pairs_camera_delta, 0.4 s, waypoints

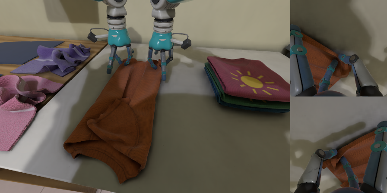R 56 -121 435, 0 70 72, -100 5 -4, 14, tips 0 -14 123, 96 0 108, 0 13 123, -97 0 108. L -93 -143 454, -1 70 71, -93 -26 24, 8, tips 0 9 124, 96 0 108, 0 -12 124, -93 0 112. Base. Head 9 46. Camera 243, 0 -70 -72

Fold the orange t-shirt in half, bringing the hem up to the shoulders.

R: position x=+0 y=+2 z=+2 rotation rx=-0.1 ry=+0.1 rz=-0.1 grip=-14 thumb thumb_x=+0 thumb_y=+7 thumb_z=+0 index index_x=+0 index_y=+0 index_z=+0 middle middle_x=+0 middle_y=-4 middle_z=+0 ring ring_x=+0 ring_y=+0 ring_z=+0 | L: position x=+0 y=+3 z=+3 grip=-8 thumb thumb_x=+0 thumb_y=-9 thumb_z=-1 index index_x=+0 index_y=+0 index_z=+0 middle middle_x=+0 middle_y=+6 middle_z=-1 ring ring_x=-3 ring_y=+0 ring_z=-3
